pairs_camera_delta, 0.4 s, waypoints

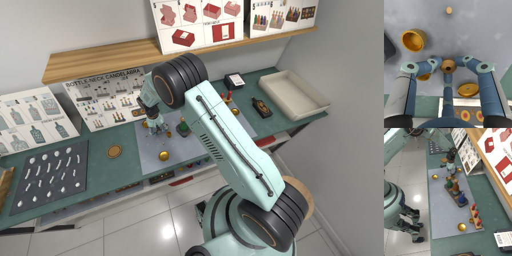R -200 15 838, 0 54 84, -99 -9 6, 25, tips 0 -20 146, 19 11 146, -17 10 147. Base. Head -20 57. Camera 746, 0 -54 -84

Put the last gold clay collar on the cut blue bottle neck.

position x=+27 y=-42 z=-41 rotation rx=-0.4 ry=-0.4 rz=-0.4 grip=-15 thumb thumb_x=+0 thumb_y=+9 thumb_z=-4 index index_x=-15 index_y=-8 index_z=-7 middle middle_x=+15 middle_y=-9 middle_z=-7
